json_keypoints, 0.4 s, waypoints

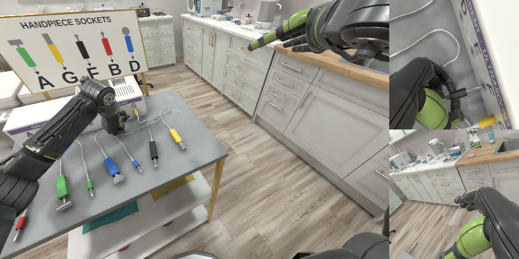R 444 -275 1216, 80 32 -50, 42 -91 8, 96, tips 15 -12 123, 21 106 124, 4 106 125, -13 107 122, -28 104 102. L 639 148 886, 59 -45 -67, 22 -71 67, 3, tips 18 -34 106, 19 -58 108, 7 -44 65, -10 -43 57, -22 -41 52. Base. Camera 103 -20 1307, 70 -17 -69, -23 -97 0
{"right": {"points": [347.3, -313.9, 1275.5, 419.6, -222.5, 1210.9, 468.0, -327.5, 1220.6], "thumb": [14.9, -12.0, 123.1], "index": [21.1, 105.7, 124.2], "middle": [3.9, 106.3, 125.3], "ring": [-12.6, 106.7, 121.6], "little": [-28.2, 104.4, 102.2]}, "left": {"points": [568.1, 202.5, 966.2, 641.0, 140.2, 893.2, 636.1, 156.2, 878.1], "thumb": [17.9, -33.7, 106.1], "index": [18.8, -58.0, 107.7], "middle": [6.6, -44.4, 64.6], "ring": [-9.7, -42.8, 57.0], "little": [-21.6, -41.3, 51.8]}, "base": [0.0, 0.0, 0.000]}

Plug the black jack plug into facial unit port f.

{"right": {"points": [347.3, -314.0, 1275.4, 419.7, -222.7, 1210.7, 468.1, -327.6, 1220.6]}, "left": {"points": [579.6, 205.6, 967.0, 652.4, 144.3, 893.2, 648.0, 158.5, 879.8], "thumb": [17.8, -35.1, 105.3], "index": [18.4, -54.4, 106.5], "middle": [6.6, -44.4, 64.2], "ring": [-9.9, -43.0, 56.3], "little": [-21.9, -41.8, 51.2]}, "base": [0.2, 0.0, 0.000]}
